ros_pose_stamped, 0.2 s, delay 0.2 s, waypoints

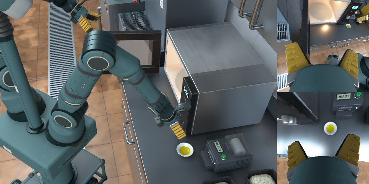R 310 -511 182, 41 -22 -88, -59 -81 -7, 87. L 497 49 369, 27 -72 -64, -90 -42 10, 87. Camera -457 -831 1166, 60 39 -70, 55 -84 0
right_pose: {position: {x: 0.3104, y: -0.5105, z: 0.1817}, orientation: {x: 0.920, y: -0.309, z: 0.238, w: 0.041}}
right_gripper: {position: 0.0870}
left_pose: {position: {x: 0.4973, y: 0.0488, z: 0.3692}, orientation: {x: 0.777, y: -0.467, z: 0.330, w: 0.264}}
left_gripper: {position: 0.0870}

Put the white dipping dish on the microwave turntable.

right_pose: {position: {x: 0.3120, y: -0.5144, z: 0.1617}, orientation: {x: 0.922, y: -0.301, z: 0.239, w: 0.039}}
left_pose: {position: {x: 0.4976, y: 0.0483, z: 0.3690}, orientation: {x: 0.777, y: -0.467, z: 0.330, w: 0.263}}
